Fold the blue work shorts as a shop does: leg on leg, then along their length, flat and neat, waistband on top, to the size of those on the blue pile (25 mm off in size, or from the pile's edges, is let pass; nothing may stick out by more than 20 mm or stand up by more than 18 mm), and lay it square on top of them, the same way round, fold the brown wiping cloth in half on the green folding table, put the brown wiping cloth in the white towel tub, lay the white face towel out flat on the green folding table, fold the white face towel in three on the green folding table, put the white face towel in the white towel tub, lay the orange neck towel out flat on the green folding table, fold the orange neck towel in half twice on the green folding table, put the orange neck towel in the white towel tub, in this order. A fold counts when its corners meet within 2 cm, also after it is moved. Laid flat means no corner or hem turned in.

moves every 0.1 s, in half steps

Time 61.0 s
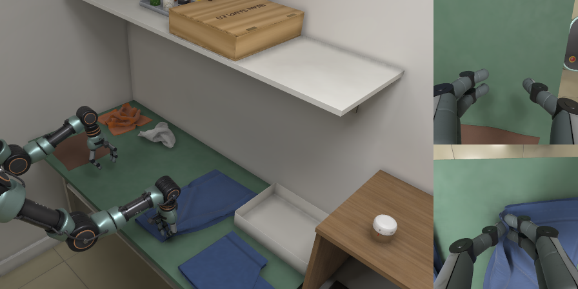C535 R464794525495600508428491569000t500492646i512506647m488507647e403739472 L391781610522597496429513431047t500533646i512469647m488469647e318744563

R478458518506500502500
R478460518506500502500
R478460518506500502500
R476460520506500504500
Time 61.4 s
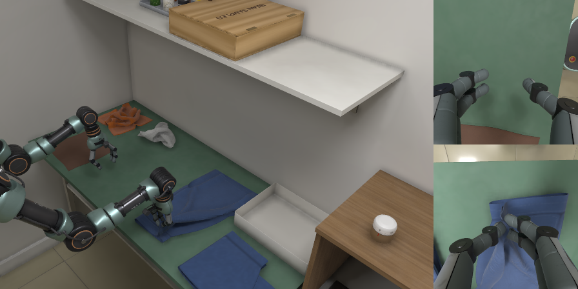C535 R459786530494599513429487569000t500492646i512506647m488507647e401741473 L391781610522597496429513431047t500533646i512469647m488469647e318744563

R474460520506500504500
R474462520506502502500
R474464522506502502500
R472466523508500504500
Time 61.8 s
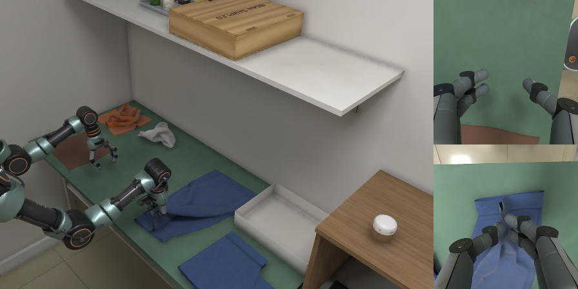C535 R454778535492598517430482569000t500492646i512506647m488507647e399741475 L391781610522597496429513431047t500533646i512469647m488469647e318744563

R472466523508500504500
R472470523506500504500
R470472523506500502500
R470472525508500502500
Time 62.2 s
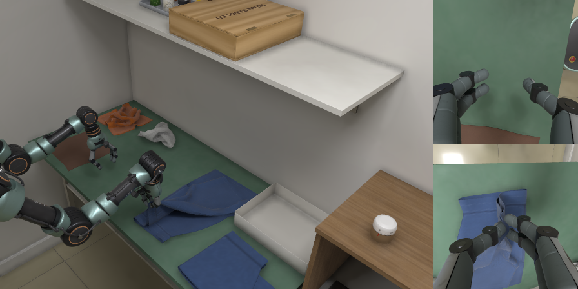C535 R448772541490597522430477568000t500492646i512506647m488507647e397741478 L391781610522597496429513431047t500533646i512469647m488469647e318744563

R468474525508500504500
R467474527508502504500
R467474527508502504500
R467476527508500502500
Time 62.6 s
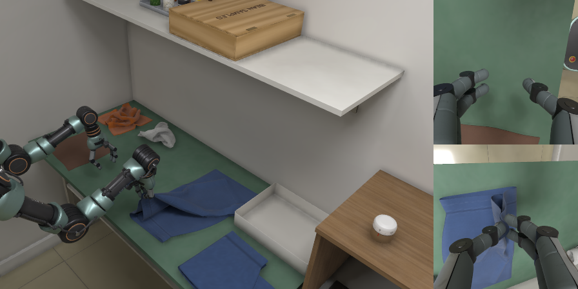C535 R441766547487595528431471567000t500492646i512506647m488507647e393741482 L391781610522597496429513431047t500533646i512469647m488469647e318744563

R465478529508500502500
R465480531508502504500
R463482531508502504500
R465486531508502502500
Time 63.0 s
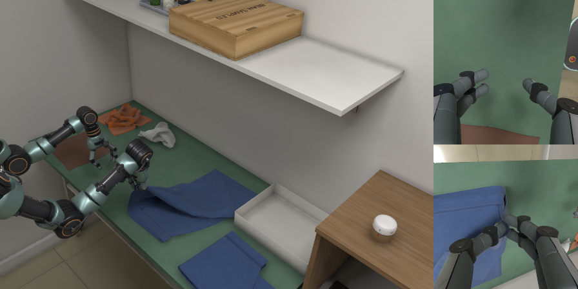C535 R434763554485593534433466566000t500492646i512506647m488507647e388741486 L391781610522597496429513431047t500533646i512469647m488469647e318744563

R465490529508500502500
R467494527508500506500
R470496523508500506500
R478498518506500506500
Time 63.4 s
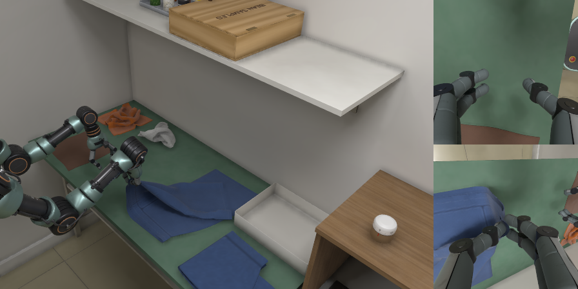C535 R427762561482590539434460564000t500492645i512506647m488507647e383741489 L391781610522597496429513431047t500533646i512469647m488469647e318744563

R486498510504500504500
R492498504
R496498500502500500500
hold
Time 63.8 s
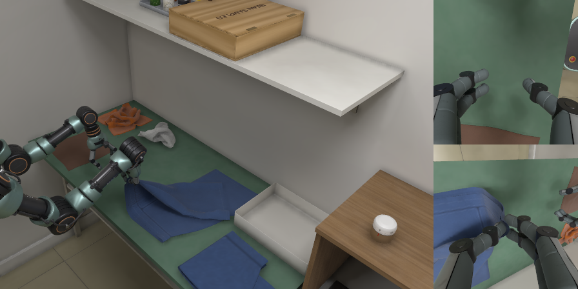C535 R426762562481589540435458563000t500492645i512506647m488507647e382741490 L391781610522597496429513431047t500533646i512469647m488469647e318744563

hold
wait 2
R502500494
R508504490498500500500
R514508484496500498500
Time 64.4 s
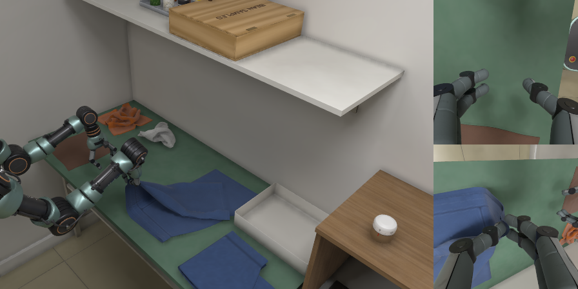C535 R427763561481590539435458563000t500492645i512506647m488507647e383741489 L391781610522597496429513431047t500533646i512469647m488469647e318744563

R518512478496498498500
R522516474496498498500
R525518472494500498500
R527520472494500498500
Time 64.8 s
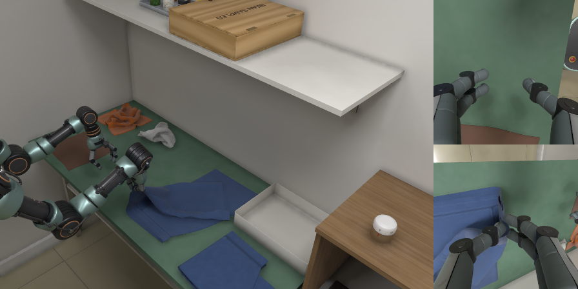C535 R433767555482592536434462565000t500492645i512506647m488507647e387742486 L391781610522597496429513431047t500533646i512469647m488469647e318744563

R525520472494498498500
R525520472494498498500
R524520474494500498500
R524522474494500498500
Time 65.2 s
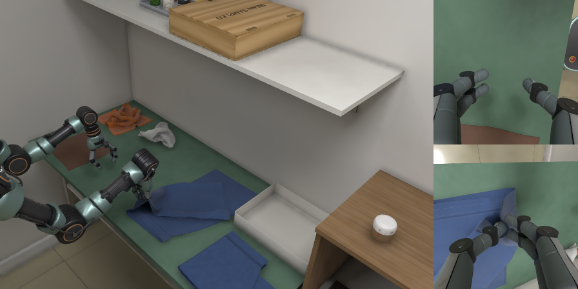C535 R438772550483593531433466566000t500492645i512506647m488507647e391742482 L391781610522597496429513431047t500533646i512469647m488469647e318744563

R524522474494498498500
R524522474
R524524474496500500500
R522524474494500498500
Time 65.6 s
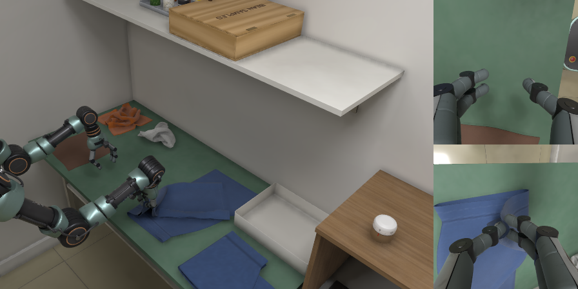C535 R444778544483595528432468566000t500492645i512506647m488507647e395742478 L391781610522597496429513431047t500533646i512469647m488469647e318744563

R522524474494498498500
R522526474494498498500
R522524476494500498500
R522526476
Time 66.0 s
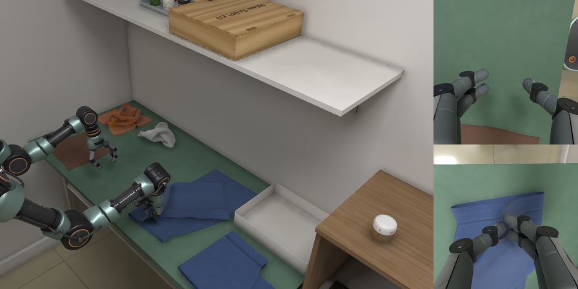C535 R449784539484596523431472567000t500492645i512506647m488507647e398742476 L391781610522597496429513431047t500533646i512469647m488469647e318744563

R522526476496500500500
R522526476494498498500
R522526478494498498500
R522528478494500498500
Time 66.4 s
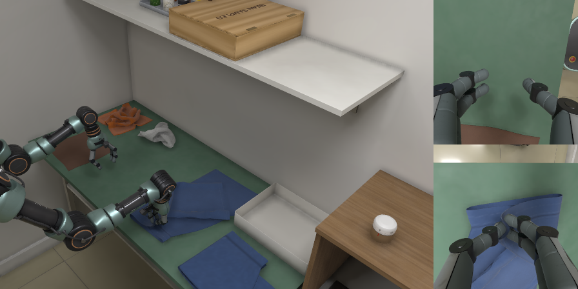C535 R455790534484597519430475567000t500492645i512506647m488507647e401741474 L391781610522597496429513431047t500533646i512469647m488469647e318744563

R524528476494500498500
R522528478
R520530480496500498500
R514528484494500498500
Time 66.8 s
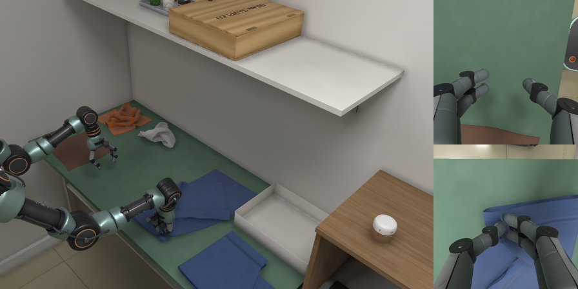C535 R460797530485598516430478568000t500492645i512506647m488507647e404739473 L391781610522597496429513431047t500533646i512469647m488469647e318744563

R508526488
R502520494
R500514496
L498498498
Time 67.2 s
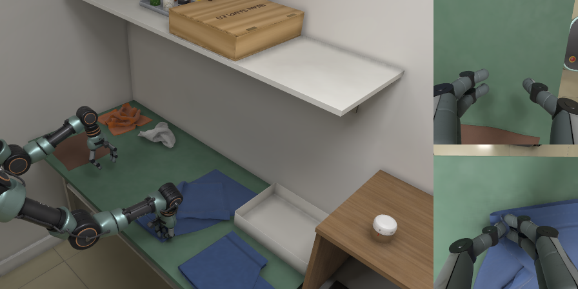C535 R461802528485598515430479568000t500492645i512506647m488507647e405738473 L391781610522597496429513431047t500533646i512469647m488469647e318744563

R498500498
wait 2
R500498498t500531481i500475486m500475486
R500496496t500521488i500484491m500484491
R502496496t500500496i500503497m500502497
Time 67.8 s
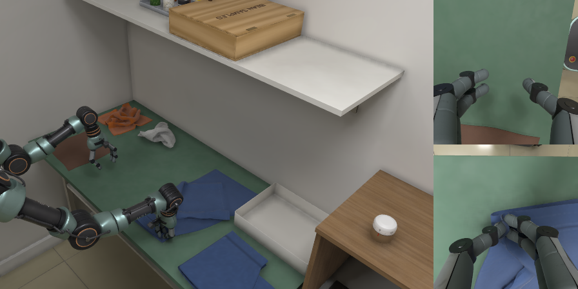C535 R461802528485598515430479568000t500492645i512506647m488508647e405738473 L391781610522597496429513431047t500533646i512469647m488469647e318744563

R500496496t500485500i500516499m500515499
R500496496t500481501i500519500m500517500
R500496496t500482502i500517501m500517501
R500496496t500493500i500508500m500507500
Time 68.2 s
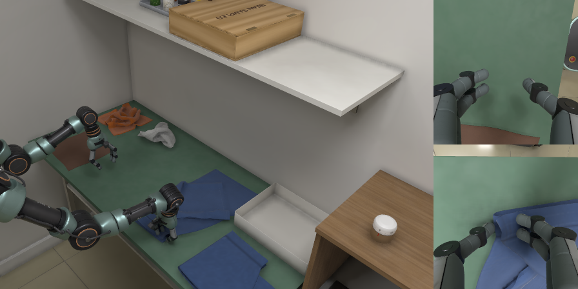C535 R462801527485598515430479568033t500474646i512524646m488524647e405738472 L391781610522597496429513431047t500533646i512469647m488469647e318744563

R500494498t500499500i500502500
R500494498i500499500m500499500
R502496496
hold
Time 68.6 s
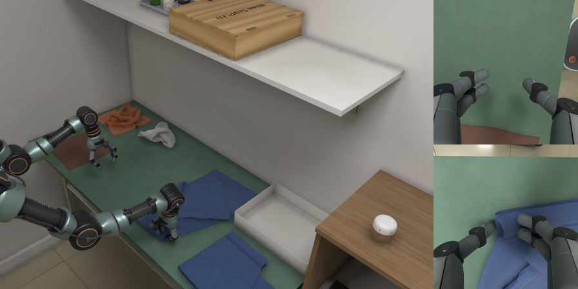C535 R462801527485598515430479568032t500475646i512524646m488524646e406738472 L391781610522597496429513431047t500533646i512469647m488469647e318744563

hold
hold
R498490498
R498480498
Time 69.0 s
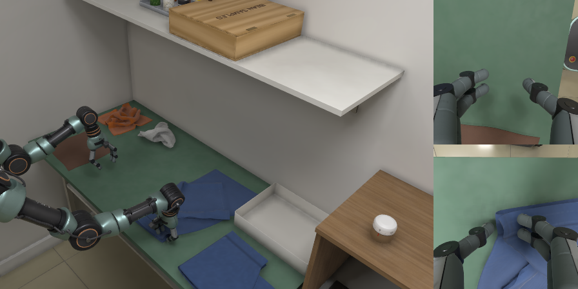C535 R462800527485598515430479568032t500475646i512524646m488524647e406738472 L391781610522597496429513431047t500533646i512469647m488469647e318744563

R500472498
R502466496
R502462496
R500466496500504500500
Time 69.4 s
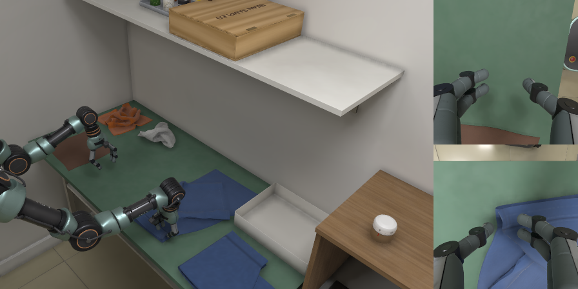C535 R463793526485598515430479569032t500475646i512524646m488524647e406738471 L391781610522597496429513431047t500533646i512469647m488469647e318744563

R500472498498514502500
R498476498498524502500
R498478498498528502500
R496482496496528502500
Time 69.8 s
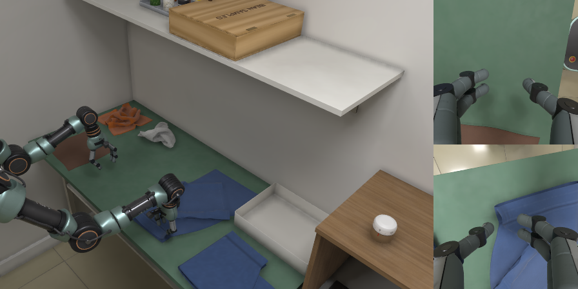C535 R463788526487598515444480580032t500475646i512524646m488524647e406738470 L391781610522597496429513431047t500533646i512469647m488469647e318744563

R496482496496528502500
R496484496498528502500
R496486496498528500500
R494490496496528500500
